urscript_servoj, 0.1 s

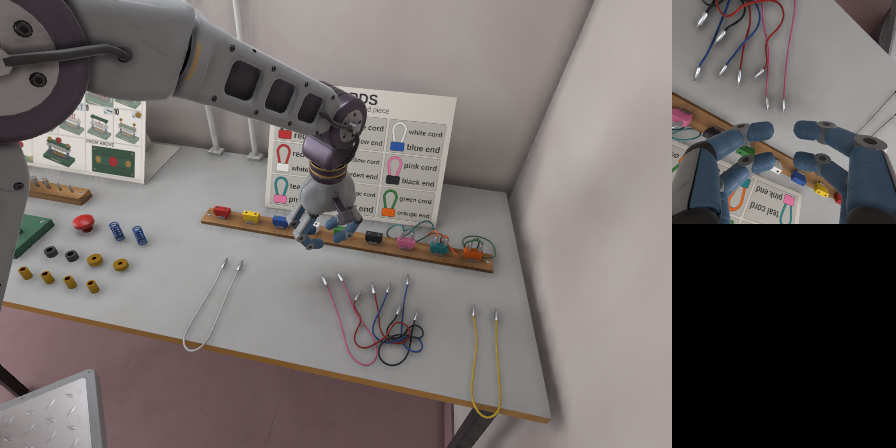R joints -18 27 96 3 57 -158, 847 190 121, 0 5 -100, -100 9 1, 19, tips 18 -17 131, 18 18 130, -18 17 130, -18 -17 131. Torso joints 300. Camera 601 -259 622, 38 63 -67, 87 -49 3
servoj([-0.3211, 0.4641, 1.6779, 0.0558, 0.9882, -2.7645])
rq_move(217)
set_thumb([0.018, -0.017, 0.131])
set_index([0.018, 0.018, 0.130])
set_middle([-0.018, 0.017, 0.130])
set_ring([-0.018, -0.017, 0.131])
set_torso([0.300])

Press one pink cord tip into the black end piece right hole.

servoj([-0.3196, 0.4631, 1.6884, 0.0550, 0.9727, -2.7654])
set_thumb([0.018, -0.018, 0.131])
set_index([0.018, 0.017, 0.130])
set_middle([-0.018, 0.018, 0.130])
